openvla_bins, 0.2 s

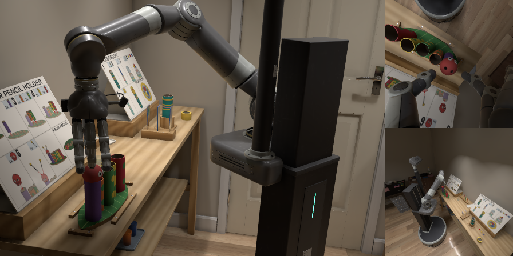R -267 70 1143, -2 96 29, 28 29 -92, 59, tips 0 -42 176, 30 124 157, 0 40 178, -30 124 157. Base. Camera 612, 4 -95 -29

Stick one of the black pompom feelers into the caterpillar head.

128 110 134 129 156 137 61 128 134 128 128 128 128 128 122 128 128 128 128 128 128 128
